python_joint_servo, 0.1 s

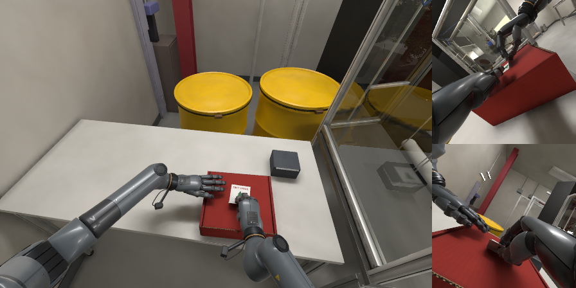R joints -18 18 -34 114 124 27 -106, 467 -35 116, 62 20 -76, 77 0 63, 0, tips 17 41 122, 24 53 124, 6 53 123, -13 47 120. L joints 14 36 -31 86 95 -49 -77, 517 113 61, 15 -35 -92, -21 90 -38, 28, tips 58 -103 74, 33 -143 96, 6 -153 101, -22 -144 97. Torso joints 813. Base. Head 7 46. Camera 130 9 769, 69 8 -72, 12 -99 0
right.servo_j([-0.312, 0.321, -0.601, 1.991, 2.162, 0.464, -1.859])
right.gripper.move(0.000)
right.move_thumb(0.017, 0.041, 0.122)
right.move_index(0.024, 0.053, 0.124)
right.move_middle(0.006, 0.053, 0.123)
right.move_ring(-0.013, 0.047, 0.120)
left.servo_j([0.242, 0.623, -0.534, 1.502, 1.652, -0.857, -1.352])
left.gripper.move(0.028)
left.move_thumb(0.058, -0.103, 0.074)
left.move_index(0.033, -0.143, 0.096)
left.move_middle(0.006, -0.153, 0.101)
left.move_ring(-0.022, -0.144, 0.097)
torso.move(0.813)
base.move(0.000, 0.000, 0.000)
head.move(0.119, 0.800)

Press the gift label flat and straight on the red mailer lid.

right.servo_j([-0.311, 0.320, -0.601, 1.987, 2.161, 0.464, -1.857])
right.move_thumb(0.019, 0.052, 0.118)
right.move_index(0.023, 0.043, 0.120)
right.move_middle(0.006, 0.051, 0.122)
right.move_ring(-0.013, 0.045, 0.118)
left.servo_j([0.237, 0.624, -0.529, 1.494, 1.660, -0.862, -1.367])
left.move_thumb(0.058, -0.104, 0.074)
left.move_middle(0.006, -0.152, 0.102)
